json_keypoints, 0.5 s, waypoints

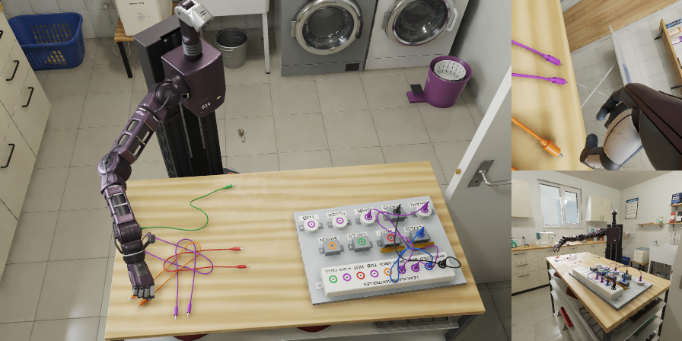R 520 -616 77, 9 -41 -91, 99 -6 13, 13, tips 14 22 90, 14 57 92, 6 37 62, -8 33 55, -18 33 50. Base. Camera 1194 -721 1427, -46 40 -79, 68 73 -3
{"arm": {"points": [508.8, -566.8, 186.1, 504.1, -614.8, 75.0, 536.3, -616.6, 79.2], "thumb": [14.2, 21.7, 90.3], "index": [14.2, 56.7, 91.7], "middle": [5.6, 37.0, 62.1], "ring": [-8.1, 33.4, 55.4], "little": [-18.1, 32.6, 49.6]}, "base": [0.0, 0.0, 0.000]}

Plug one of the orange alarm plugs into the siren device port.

{"arm": {"points": [507.8, -538.4, 135.0, 502.4, -618.9, 44.6, 535.2, -615.5, 45.6], "thumb": [14.1, 21.1, 91.2], "index": [13.8, 57.0, 91.3], "middle": [5.6, 37.0, 62.3], "ring": [-8.1, 33.3, 55.4], "little": [-17.6, 32.5, 49.1]}, "base": [-0.2, -0.3, 0.000]}
